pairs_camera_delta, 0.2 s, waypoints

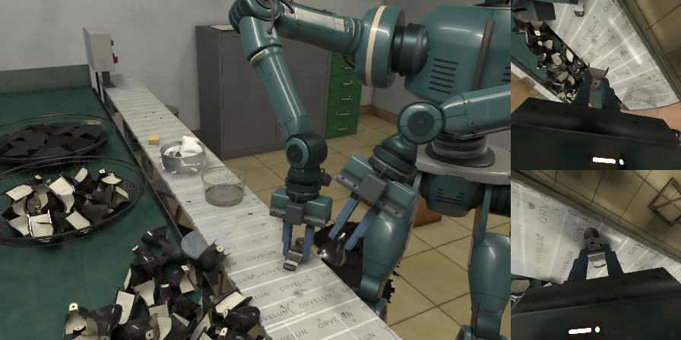R 82 162 856, -6 95 31, 91 18 -37, 30. L 140 106 677, -47 84 26, 77 54 -35, 19. Camera 1278, 1 -91 -42

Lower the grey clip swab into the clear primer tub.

R: position x=-10 y=-31 z=-4 rotation rx=+0.0 ry=+0.5 rz=+0.3 grip=-30 | L: position x=+1 y=+1 z=+0 grip=-18
